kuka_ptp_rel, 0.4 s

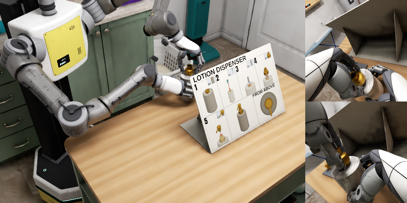R joints 67 27 -58 97 -152 52 -61, 651 178 69, 14 84 -53, 99 -16 0, 68, tips 12 10 134, 26 93 135, 7 94 136, -10 91 132. L joints 108 61 -102 121 70 -77 112, 653 183 149, 0 -2 -100, -89 -45 1, 43, tips 14 -21 134, 25 -80 136, 7 -80 135, -11 -43 71. Torso joints 627. Base. Camera 1150 -860 906, -43 65 -63, 84 54 -2

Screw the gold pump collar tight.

R: PTP_REL {A1 0.03, A2 0.01, A3 0.02, A4 0.07, A5 0.01, A6 0.07, A7 0.01}
R: GRIP(53.1)
R: SET_thumb({thumb_x 1.0, thumb_y 0.0, thumb_z 0.1})
L: PTP_REL {A1 2.78, A2 -12.34, A3 -0.37, A4 -14.96, A5 22.52, A6 -18.69, A7 32.91}
